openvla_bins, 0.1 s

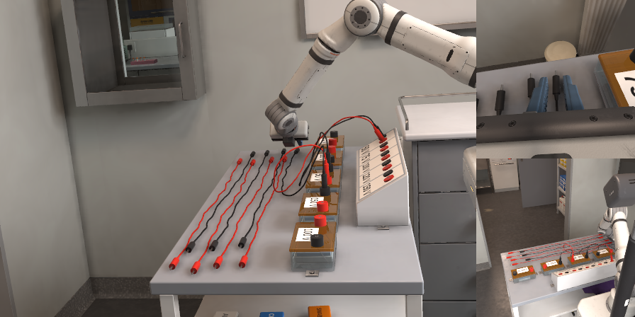R 180 -50 2074, 26 34 90, 96 -2 -27, 21. Camera 516, -9 -97 -25

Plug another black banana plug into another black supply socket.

128 132 130 128 130 129 49
